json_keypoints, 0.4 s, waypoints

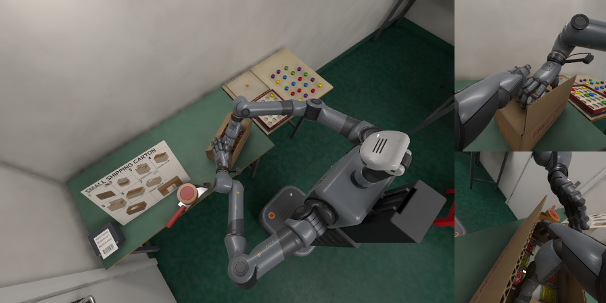R 592 88 896, 0 0 -100, -31 95 0, 96, tips 17 -37 106, 32 129 106, 6 131 108, -20 131 104. L 532 174 951, 9 -72 -68, -97 11 -23, 28, tips 59 -103 74, 33 -142 96, 6 -153 102, -22 -146 95. Base. Camera 217 471 1968, 30 -26 -92, -70 -72 -2
{"right": {"points": [591.7, 88.1, 1015.8, 609.8, 32.4, 896.1, 574.2, 142.8, 895.6], "thumb": [16.6, -37.1, 106.0], "index": [31.8, 129.5, 106.1], "middle": [5.6, 130.9, 107.8], "ring": [-20.5, 130.6, 104.3]}, "left": {"points": [522.2, 261.3, 1033.1, 509.1, 176.9, 945.4, 555.8, 171.8, 956.7], "thumb": [58.5, -102.7, 74.0], "index": [33.3, -142.2, 96.3], "middle": [5.6, -153.0, 101.6], "ring": [-22.1, -146.4, 94.6]}, "base": [0.0, 0.0, 0.000]}

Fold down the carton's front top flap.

{"right": {"points": [595.2, 80.3, 1027.2, 613.0, 24.5, 907.5, 577.2, 134.8, 906.9], "thumb": [17.6, -36.1, 107.0], "index": [31.6, 130.2, 105.5], "middle": [5.6, 128.4, 108.4], "ring": [-20.4, 130.7, 104.2]}, "left": {"points": [522.7, 259.3, 1027.9, 507.5, 174.5, 941.0, 554.2, 169.5, 951.0], "thumb": [57.5, -103.8, 74.0], "index": [33.5, -142.3, 96.2], "middle": [5.6, -153.2, 101.4], "ring": [-21.3, -139.9, 101.9]}}
